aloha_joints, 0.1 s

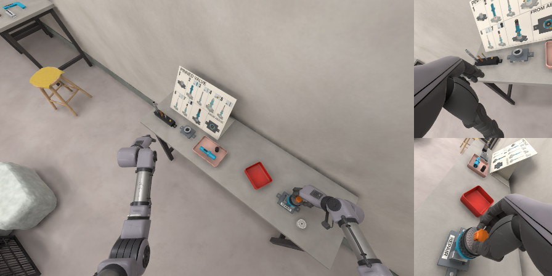R joints -17 38 85 72 -45 -60, 328 -448 135, -1 -1 -100, 79 61 -1, 20, tips 16 29 124, 22 64 125, 5 65 125, -12 43 56, -28 40 51. L joints 15 -1 76 -1 -54 0, 571 262 217, 0 0 -100, -100 0 0, 96, tips 15 12 123, 26 -105 124, 5 -106 125, -16 -106 122, -40 -102 103. Torso joints 741. Base. Camera 223 -2 1034, 45 -2 -89, -4 -100 0
[0.258, -0.020, 1.324, -0.023, -0.936, 0.006, 1.00, 0.015, 0.012, 0.123, 0.026, -0.105, 0.124, 0.005, -0.106, 0.125, -0.016, -0.106, 0.122, -0.040, -0.102, 0.103, -0.288, 0.662, 1.477, 1.259, -0.787, -1.045, 0.21, 0.016, 0.029, 0.124, 0.022, 0.064, 0.125, 0.005, 0.065, 0.125, -0.012, 0.043, 0.056, -0.028, 0.040, 0.051, 0.741, 0.000, 0.000, 0.000]

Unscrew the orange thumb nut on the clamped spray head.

[0.259, -0.020, 1.325, -0.022, -0.937, 0.006, 1.00, 0.015, 0.012, 0.123, 0.026, -0.105, 0.124, 0.005, -0.106, 0.125, -0.016, -0.106, 0.122, -0.040, -0.102, 0.103, -0.093, 0.657, 1.277, 1.380, -1.171, -1.580, 0.06, 0.017, 0.054, 0.115, 0.021, 0.053, 0.121, 0.005, 0.054, 0.120, -0.012, 0.043, 0.056, -0.027, 0.040, 0.051, 0.740, 0.000, 0.000, 0.000]
